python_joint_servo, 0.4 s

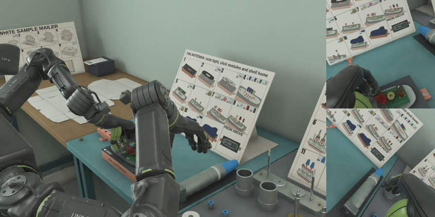R joints 109 72 -72 121 -90 88 -139, 410 -275 152, 0 1 -100, 98 18 1, 96, tips 15 -12 123, 21 106 124, 4 106 125, -13 107 122, -28 104 102. L joints 115 26 -100 125 67 -72 116, 410 -19 55, 2 -31 -95, -100 -7 0, 9, tips 17 -30 106, 18 -64 108, 6 -44 70, -10 -41 62, -21 -39 56. Torso joints 229. Base. Camera -93 -928 641, 53 75 -40, 80 -59 -6
right.servo_j([1.898, 1.251, -1.265, 2.116, -1.578, 1.541, -2.432])
right.gripper.move(0.096)
right.move_thumb(0.015, -0.012, 0.123)
right.move_index(0.021, 0.106, 0.124)
right.move_middle(0.004, 0.106, 0.125)
right.move_ring(-0.013, 0.107, 0.122)
right.move_little(-0.028, 0.104, 0.102)
left.servo_j([2.011, 0.446, -1.750, 2.184, 1.177, -1.265, 2.033])
left.gripper.move(0.009)
left.move_thumb(0.017, -0.030, 0.106)
left.move_index(0.018, -0.064, 0.108)
left.move_middle(0.006, -0.044, 0.070)
left.move_ring(-0.010, -0.041, 0.062)
left.move_little(-0.021, -0.039, 0.056)
torso.move(0.229)
base.move(0.000, 0.000, 0.000)

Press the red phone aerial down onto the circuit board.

left.servo_j([2.017, 0.442, -1.741, 2.181, 1.190, -1.270, 2.030])
left.gripper.move(0.008)
left.move_thumb(0.017, -0.033, 0.106)
left.move_index(0.018, -0.061, 0.108)
left.move_middle(0.006, -0.044, 0.074)
left.move_ring(-0.010, -0.040, 0.065)
left.move_little(-0.022, -0.039, 0.059)
